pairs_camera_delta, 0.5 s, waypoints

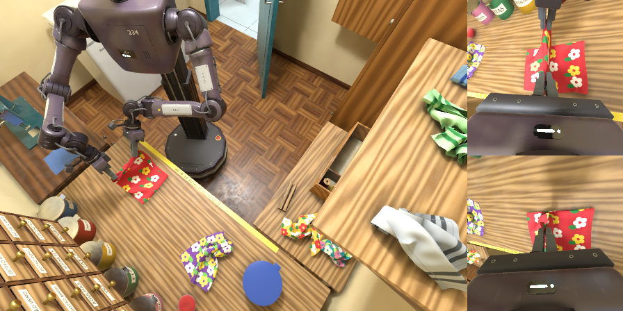R -531 91 964, 26 66 70, -72 -35 60, 3. L -457 -8 1005, -12 91 39, -72 -35 60, 3. Base. Camera 1879, -4 -41 -91

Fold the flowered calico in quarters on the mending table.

R: position x=+0 y=+0 z=+0 rotation rx=+0.4 ry=-0.3 rz=+0.2 grip=+2 | L: position x=-1 y=+0 z=+0 rotation rx=+0.4 ry=-0.2 rz=+0.1 grip=-1 | base forward=+0 left=+0 turn_left=+0.0
